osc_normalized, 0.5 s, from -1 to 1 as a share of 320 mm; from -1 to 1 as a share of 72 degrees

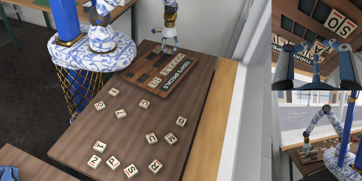R 358 247 63, 6 -11 -99, 21 97 -9, 41, tips 0 -26 145, 27 13 146, -27 13 146. Base. Camera 658 -837 777, -31 65 -69, 90 43 0

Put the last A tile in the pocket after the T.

[0.004, 0.008, -0.043, 0.002, 0.012, 0.010, 0.63, 0.000, 0.000, 0.000, 0.000, 0.000, 0.000, 0.000, 0.000, 0.000, 0.000, 0.000, 0.000]
